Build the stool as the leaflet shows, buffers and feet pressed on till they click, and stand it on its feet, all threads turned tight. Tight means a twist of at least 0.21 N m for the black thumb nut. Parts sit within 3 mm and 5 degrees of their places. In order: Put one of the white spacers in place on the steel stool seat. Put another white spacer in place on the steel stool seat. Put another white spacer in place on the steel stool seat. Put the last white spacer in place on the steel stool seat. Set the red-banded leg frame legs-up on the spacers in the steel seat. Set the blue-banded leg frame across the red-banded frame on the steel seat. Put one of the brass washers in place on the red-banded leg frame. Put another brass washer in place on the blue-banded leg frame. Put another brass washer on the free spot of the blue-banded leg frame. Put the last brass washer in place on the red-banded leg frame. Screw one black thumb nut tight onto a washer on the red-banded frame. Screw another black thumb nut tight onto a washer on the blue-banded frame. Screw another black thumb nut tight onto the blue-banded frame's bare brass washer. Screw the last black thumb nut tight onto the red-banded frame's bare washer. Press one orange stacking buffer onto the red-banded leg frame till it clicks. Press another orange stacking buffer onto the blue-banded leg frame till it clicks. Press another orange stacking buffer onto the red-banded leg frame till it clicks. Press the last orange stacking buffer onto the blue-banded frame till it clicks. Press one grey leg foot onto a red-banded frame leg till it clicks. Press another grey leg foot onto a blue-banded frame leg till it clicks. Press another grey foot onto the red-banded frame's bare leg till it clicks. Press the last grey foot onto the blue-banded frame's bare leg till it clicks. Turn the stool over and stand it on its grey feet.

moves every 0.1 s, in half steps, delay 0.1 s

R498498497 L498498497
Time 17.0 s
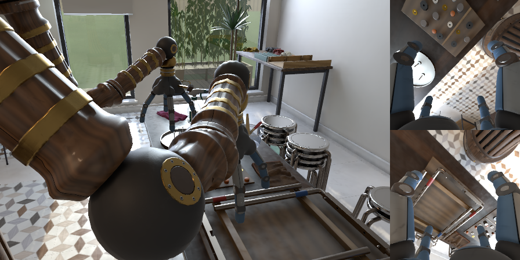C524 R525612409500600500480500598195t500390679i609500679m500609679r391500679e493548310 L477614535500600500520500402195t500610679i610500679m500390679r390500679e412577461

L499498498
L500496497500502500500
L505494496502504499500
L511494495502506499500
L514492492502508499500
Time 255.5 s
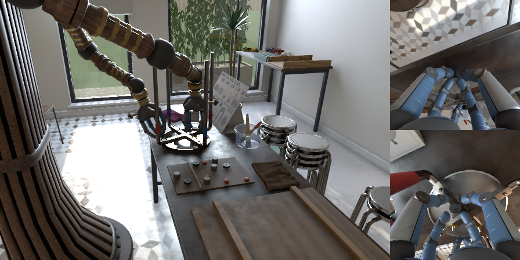C524 R504658611500600500430500429048t500466679i534500679m500534678r466500679e473545521 L457666607538592494446527580015t500518679i518500679m500482679r482500679e352566671

hold
hold
R499498498500500500500
hold
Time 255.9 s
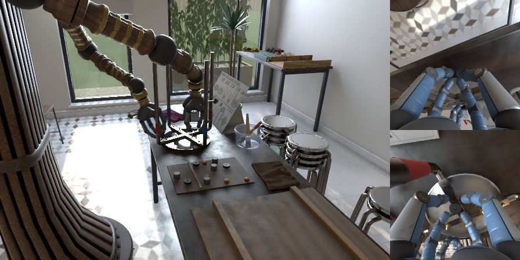C524 R505657611500600500441500419048t500466679i534500679m500534678r466500679e473543522 L457666607538592494446527580015t500518679i518500679m500482679r482500679e352566671

hold
R498500497500504500500t500506500i494500500m500495501r505500500
R499500496500510500500t500512500i489500500m500490501r511500500
R500498497502520499500t500513500i488500500m500488500r512500500
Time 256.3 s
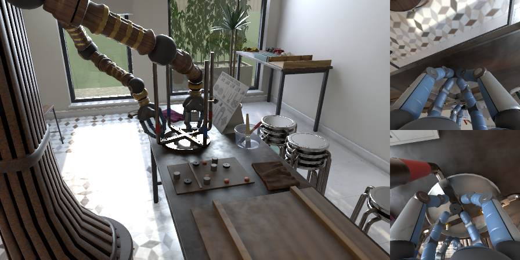C524 R505657611500600500440499420046t500468679i533500679m500533679r467500679e473543522 L457666607538592494446527580015t500518679i518500679m500482679r482500679e352566671

R499498498502532499500t500503498i496500498m500495498r504500498 Lm501497501
R496498498500560500500t500507496i490500495m500489494r510500495e484524502 Lr497502502
R497498500500586500500t500512493i482500490m499482490r517500491e470548497
R496498498500598500500t500515493i478501488m498477488r520500490e463558497
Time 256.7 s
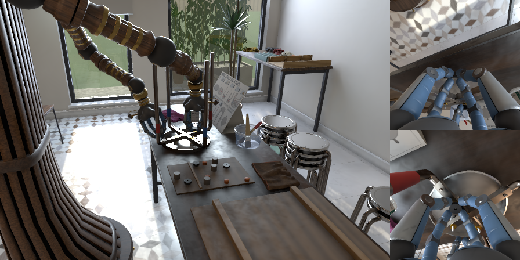C524 R505657612500600500420500440028t500477678i524500678m501525679r476500678e472546521 L457666608538592494446527580016t500518679i518500679m500482679r482500679e352566671

R498498497500600500500e458556500
R498498497500598500500t500513493 Lm500498501r496502503
R496498498499596498500
R496498498499596498500
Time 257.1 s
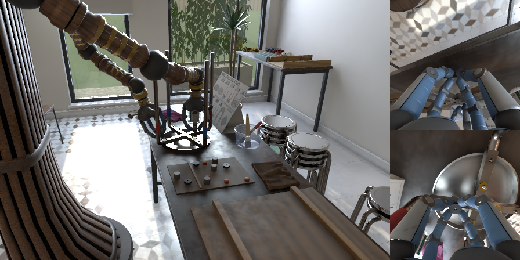C524 R505658611499600500402499521025t500479678i523500678m500524678r478499678e465558519 L457666608538592495446527580016t500518679i518500679m500482679r483500679e352566671

R497498500500596500500
R497498500500594500500
R497498500500594500500m500479488r518503490 Lm500499501
R497498500500596500500 Lr495502502
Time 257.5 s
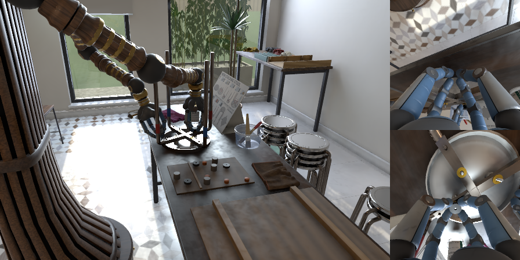C524 R505658611500600500442500582025t500479678i523500678m500524678r478498678e462560519 L457666608538592495446527580016t500518679i518500679m500481679r483500679e352566671

R497498500500596500500
R498498501500594500500
R498498501500594500500 Lm500499501
R498498501502594499500
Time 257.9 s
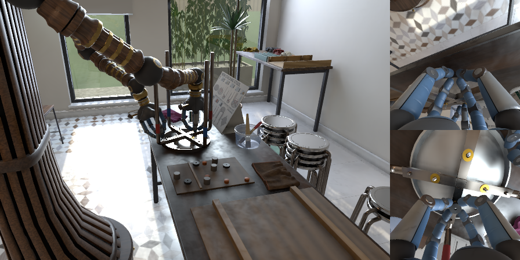C524 R505658611500600500512500599025t500479678i523500678m500524678r478499678e459563520 L457666607538592494446527580016t500518679i518500679m500482679r482500679e352566671

R498498501502594499500
R500496500500596500500e493500510
R500496500500596500500 Lm501499500
R500498500500594500500
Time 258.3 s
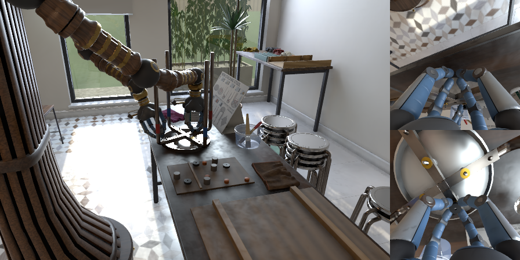C524 R504658611500600500570500572025t500479678i523500678m500524678r478499678e457564521 L457666607538592494446527580016t500518679i518500679m500482679r482500679e352566671

R500496500502594499500 Lr497501502
R500496500500596497500
R500496500500596497500i480500489r519504490 Lm500500501
R500496500502594499500e495500514
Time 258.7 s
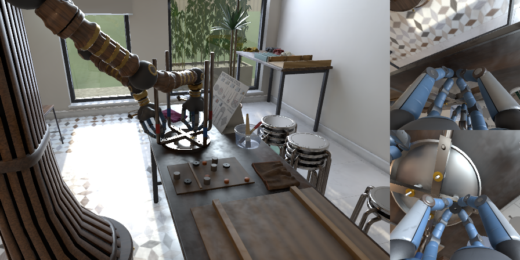C524 R504658611500600499600500496025t500479678i523500678m500524678r478499678e454567522 L457666607538592494446527580016t500518679i518500679m500481679r482500679e352566671

R502496499500594500500
R502496499500596500500
R502496499500596497500 Lm501500500
R500496497500594497500
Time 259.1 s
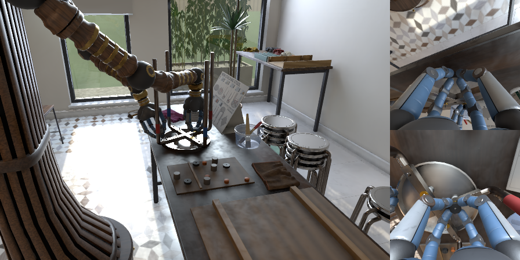C524 R504658611499600499578500437025t500479678i522500678m500524678r477499678e452567524 L457666607538592494446527580016t500518679i518500679m500482679r482500679e352566671

R500496497502594499500
R500496497500570500500
R500496497499530498500
Re507492503
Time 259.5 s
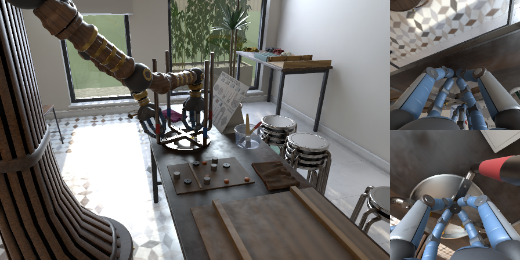C524 R504658611499600500523500403025t500479678i522500678m500524678r477499678e449569525 L457666607538592494446527580015t500518679i518500679m500482679r482500679e352566671

hold
hold
Ri481500490m500480489r518504490 Lm499500500
R500496497500494500500t500506497i491500496m500490496r509502496
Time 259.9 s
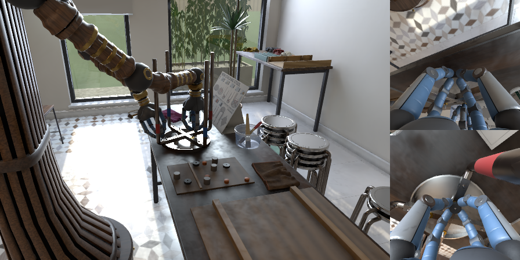C524 R504658611500600500520500402025t500479678i522500678m500524678r477499678e450569524 L457666607538592494446527580015t500518679i518500679m500482679r482500679e352566671

R500496497500490500500t500499500i499500500m500500501r500500501
R499498496500480500500i501500500m500501500r499500500
R499498496500466500500t500499500i502499499m501501499r499501499
R498498497500440500500t500498500m501502499r499501499
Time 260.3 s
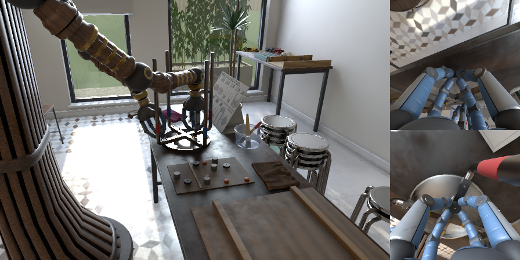C524 R505657611500600500531500405029t500477678i524500678m500525679r475498679e451568524 L457666607538592495446527580015t500518679i518500679m500482679r482500679e352566671

R499498498500414500500t500497500i503500500m500504500r497500500
R499498498500402500500t500491500i508500501m500508500r492500500
R499498498500402500500i508500501
R499498498500402500500r494501500
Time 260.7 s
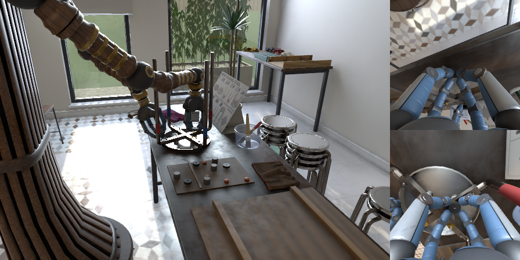C524 R505657611500600499583499444041t500470678i529500678m500530678r471499678e452567523 L457666607538592495446527580015t500518679i518500679m500482679r482500679e352566671

R498498497501402502500r497501501e518486497
R498498497501402502500t500499500i502500500
R499498496500402500500
R499498498500402500500
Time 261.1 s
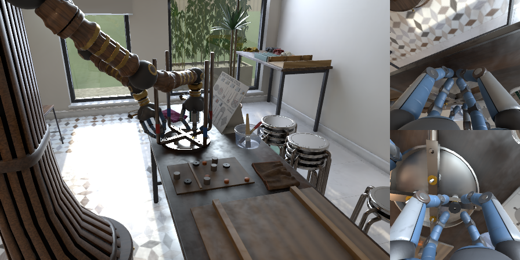C524 R505658611500600500600500507047t500467678i533500679m500533678r466500679e455566522 L457666607538592495446527580015t500518679i518500679m500482679r482500679e352566670

R499498498501402502500 Lr496502501
R499498498501402502500
R499498498500402500500e516484501
R498498497500402500500
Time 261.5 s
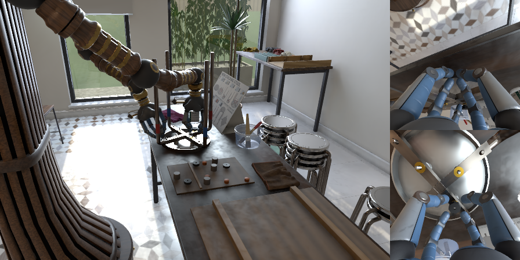C524 R505658611500600500567500574047t500467678i534500679m500533678r466500679e457565521 L457666607538592494446527580015t500518679i518500679m500483679r482500678e352566670

R499498496500404500500 Lr498501502
R499498498500404500500 Lm500499501
R499498498500404500500
R498498497500406500500
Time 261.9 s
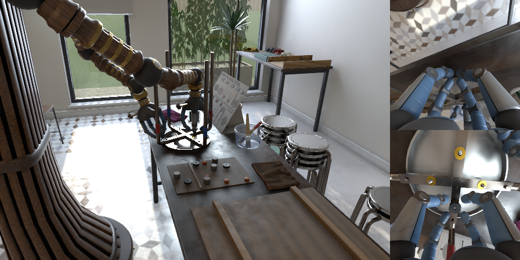C524 R505658611501600500497500600047t500467678i534500679m500533678r466500679e460563520 L457666607538592494446527580015t500518679i518500679m500483679r482500679e352566671

R500496497500408500500e514480505 Lm500498501
R500496497500406500500
R499498498500406500500
R496500498500408500500
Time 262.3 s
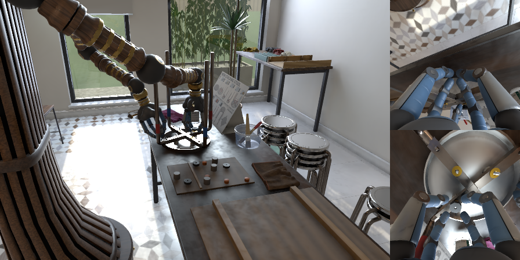C524 R505657611501600500431500572047t500467678i534500679m500533678r466500679e463560519 L457666607538592494446527580015t500518679i518500679m500483679r482500679e352566671

R499496498500408500500
R499498496500406500500
R499498496500406500500
R499498498501406502500e510482507
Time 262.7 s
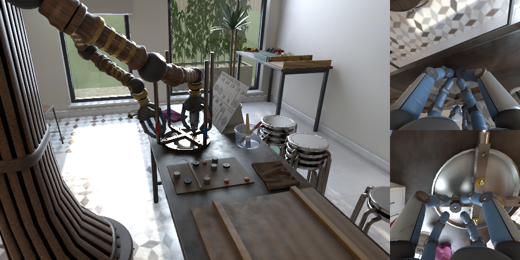C524 R505658611500600500400500508047t500467678i534500679m500533678r466500679e464558519 L457666607538592494446527580015t500518679i518500679m500483679r482500679e352566671

R499498498500406500500
R499496498500408500500e514474509
R496498498500416500500e521462512 Lr498501502
R500496497500452500500
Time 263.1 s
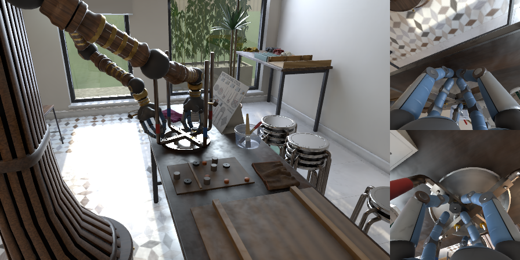C524 R504658612500600500426500433047t500466678i534500679m500533678r466500679e469552519 L457666607538592494446527580015t500518679i518500679m500483679r482500679e352566671

R500498497501486502500 Lm500498501
Lm500498501
hold
Lr497502502
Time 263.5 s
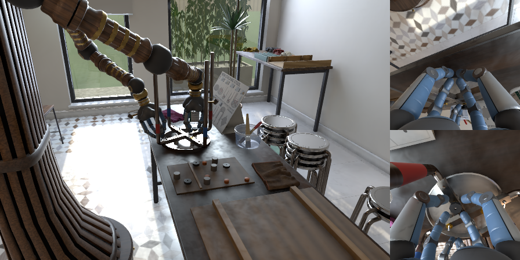C524 R505658612500600500436500423047t500467678i534500679m500533678r466500679e469551520 L457666608538592495446527580015t500518679i518500679m500482679r483500679e352566671

hold
R499498496
R498496494
hold
hold
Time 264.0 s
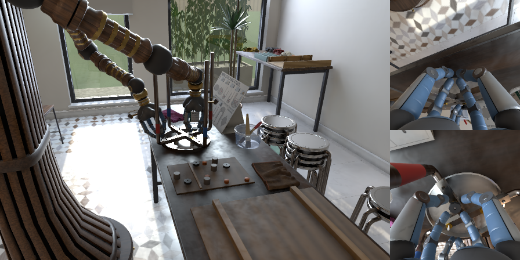C524 R505657611500600500435500424047t500466678i534500679m500533678r466500679e470551519 L457666608538592495446527580015t500518679i518500679m500482679r483500679e352566670

Rr501500500
R499500498500504500500t500505501i495500501m500495501r506500500
R499500498500510500500t500511501i489500501m500489501r512500500
R499500498500518500500t500512500i488500500m500488500r513500500
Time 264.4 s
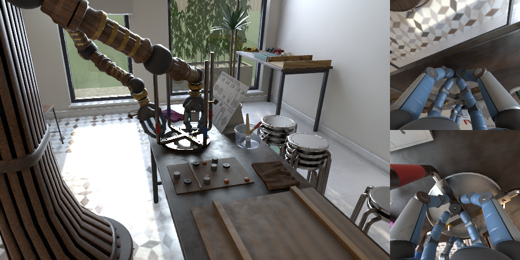C524 R505658611500600500433500426038t500472679i530500680m500529680r471500679e469551519 L457666608538592495446527580015t500518679i518500679m500482679r483500679e352566670

R498498497500530500500t500503498i495500498m500495498r505500498 Lr497503502
R498498497500558500500t500507496i489500494m500489494r511500494e484520504
R498498497500582500500t500513493i482501490m500482490r518500490e476532505 Lm499498501
R498498497499592498500t500515493i479501489m500479489r522500489
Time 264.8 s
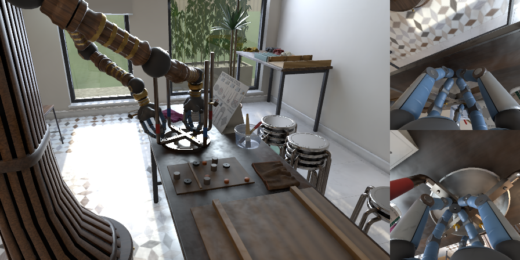C524 R505658611499600500408499461025t500478678i522499678m501522678r478501678e467556519 L457666608538592495446527580015t500518679i518500679m500482679r483500679e352566671

R499498498499594498500m499480489r521499489
R498498497500594500500
R498498497500594500500 Lr496503502
R498498497500594500500
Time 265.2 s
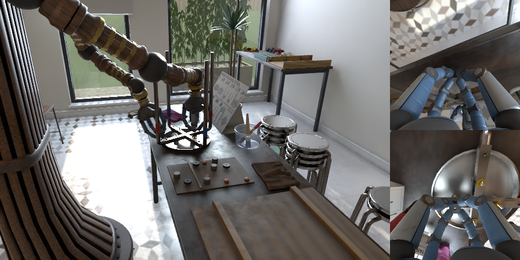C524 R505658611500600500403500524024t500479678i522499678m501522678r479501678e465558519 L457666608538592495446527580015t500518679i518500679m500482679r483500679e352566671

R498498497500592500500
R498498497500592500500e493502510
R498498497499594498500
R498498497500594500500
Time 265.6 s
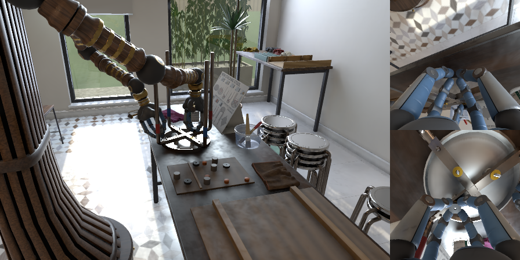C524 R505658611500600500443500582024t500479678i522499678m501522678r479501678e463560519 L457666608538592495446527580015t500518679i518500679m500482679r482500679e352566671

R498498497500594500500
R499498498500594500500
R499498498500594500500i480502489m498480489r520497488
R498498497500596500500
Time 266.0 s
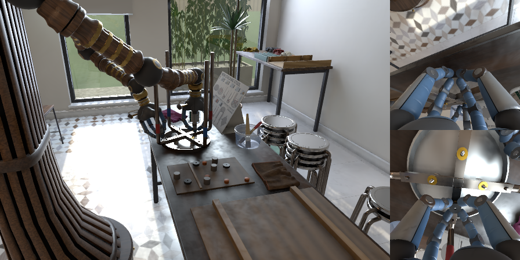C524 R505658611500600500522500598024t500479678i522499678m501522678r479501678e459563520 L457666607538592495446527580015t500518679i518500679m500482679r482500679e352566671

R499498498500598500500e493500510 Lm500498501
R499496498500598500500
R499496498500598500500
R499498498500598500500 Lr496503501
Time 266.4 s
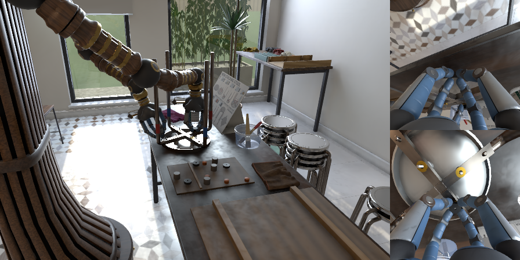C524 R505658611500600500583501555024t500478678i522500678m501522678r479500678e457565521 L457666607538592495446527580015t500518679i518500679m500482679r482500679e352566671

R499498498500598497500
R499496498500598497500
R499496498500598500500e493500510 Lr497502502
R499498498500598500500
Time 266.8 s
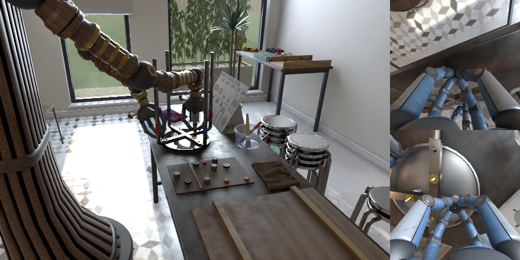C524 R505658611500600500600500492024t500478678i522500678m501522678r479500678e454567522 L457666607538592494446527580015t500518679i518500679m499483679r481501678e352566671

R499496498500598500500 Lr498502502
R498496497502598499500 Lm501498501
R499496498500598497500t500514492m498481490 Lr498501502
R499496498499598498500e494496512
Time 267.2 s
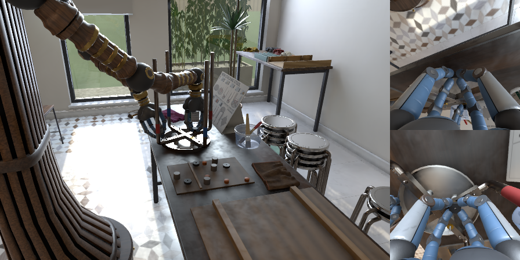C524 R505658611500600500566500425024t500478678i522500678m500522678r479500678e452568523 L457666607538592494446527580015t500518679i518500679m500482679r482501679e352566671

R499496498500590500500 Lm501498501
R499496498500552500500
hold
R498496497500502500500
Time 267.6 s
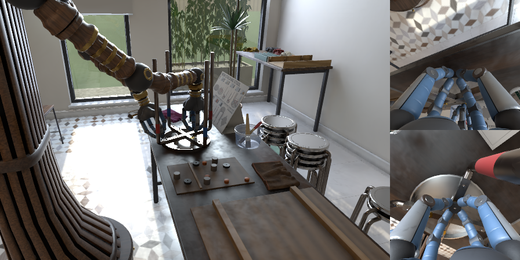C524 R505658611499600500521500402024t500479678i522500678m500522678r478500678e450569524 L457666608538592495446527580016t500518679i518500679m500482679r483500679e352566671

hold
Lr497501502
hold
Lr496501502
hold
R498494497
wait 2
R498494497500496500500t500510495i486501493m499486493r515499492
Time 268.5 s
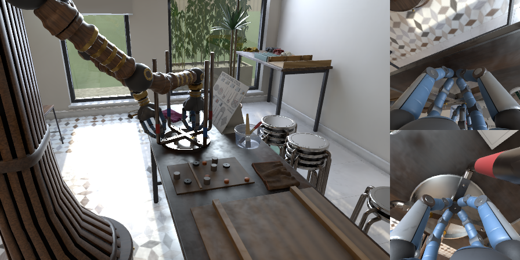C524 R505658611499600500520500402024t500479678i522500678m500522678r479500678e450569524 L457666608538592494446527580016t500518679i518500679m500482679r482500679e352566671

R498494497502490499500t500503499i496500498m500496498r504500498 Lm500499501
R498494497502482499500t500499500i501500500m500501500r499500500
R498496497500468500500t500499500i501500500m500501500r499500500
R499496498500440500500t500499499i501500499m500502499r499500499
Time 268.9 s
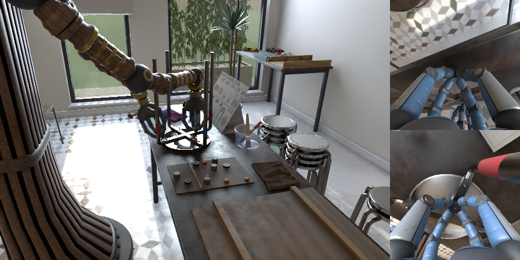C524 R504658611500600500528500404027t500477679i524500678m500523678r477500678e450570523 L457666608538592494446527580016t500518679i518500679m500482679r482500679e352566671

R499498498500414500500t500498499i501500499m500502499r498500499
R499498496500404500500t500494500i506499500m500506500r493500500
R499498496500402500500t500490500i510499500m500509500r489500500
R499498498500402500500t500493501i508500501m500507501r492500501e518482502
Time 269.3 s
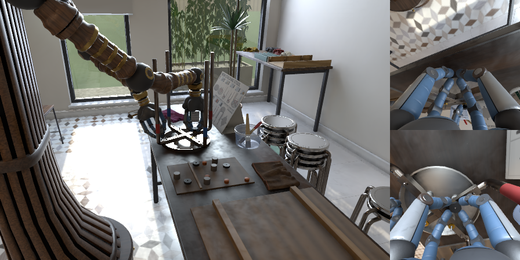C524 R504657611500600500577500436034t500474678i527500678m500527678r474500678e452569522 L457666608538592494446527580015t500518679i518500679m500482679r482500679e352566671

R499498498500402500500i504500501
R500498497500402500500 Lm501499501
R498500497500402503500
R500498497500402500500
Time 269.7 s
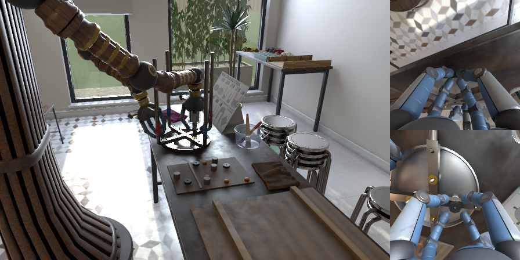C524 R504657611501600500600499507047t500467679i534500679m500533679r466500679e455567521 L457666607538592494446527580015t500518679i518500679m500482679r482500679e352566671

R499496498500402500500
R499496498500402500500 Lr497500502
R499498498500402500500e517482503
R498500497501402502500
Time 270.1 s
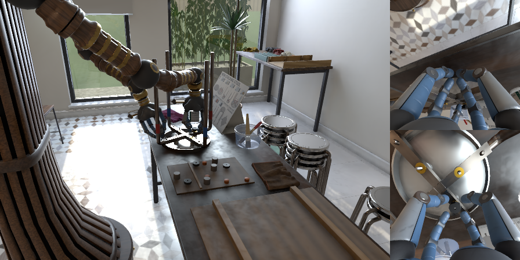C524 R505657611501600500567500574047t500467679i534500679m500534679r466500679e457565520 L457666607538592494446527580015t500518679i518500679m500482679r482500679e352566671

R499498496501402502500
R499496498500404500500
R499498498500406500500 Lm501498501
R498498497500406500500
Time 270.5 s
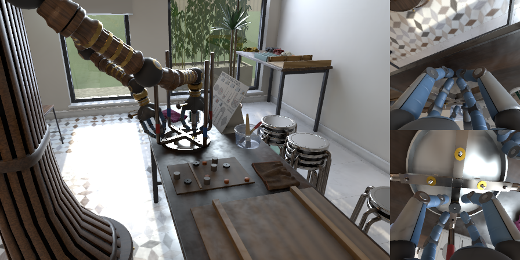C524 R504657611500600500488500599047t500467679i534500679m500534679r466500679e461562519 L457666607538592494446527580015t500518679i518500679m500482679r482500679e352566671

R499498496500406500500
R500498497500406500500e515480507
R499498498500408500500
R499498498500408500500
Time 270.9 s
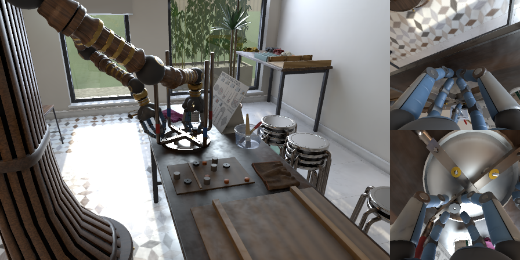C524 R504658611500600500431500572047t500467679i534500679m500534679r466500679e463560519 L457666608538592494446527580015t500518679i518500679m500482679r482500679e352566671

R498498497500406500500
R498496497500406500500
R499498498500406500500 Lr497500501
R500498497500406500500
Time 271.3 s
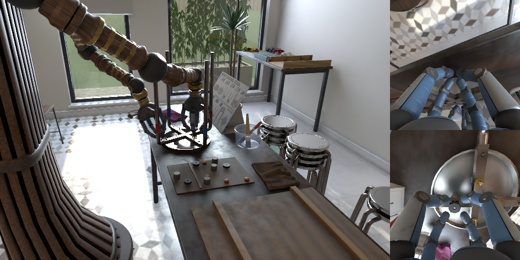C524 R504657611500600500400500508047t500467679i534500679m500534679r466500679e465558518 L457666608538592494446527580015t500518679i518500679m500482679r482500679e352566671

R499498498501408502500e510482507
R499496498501408502500e519470509
R499496498500416500500e523460511 Lm502498501r497499502
R499498496500450500500
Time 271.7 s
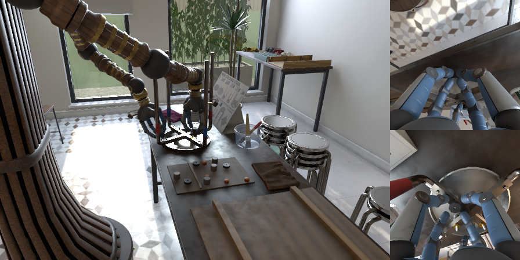C524 R504658611500600500420500440047t500467679i534500679m500534679r466500679e468554519 L457666607538592494446527579015t500518679i518500679m500482679r482500679e352566671

R499498496
hold
hold
hold
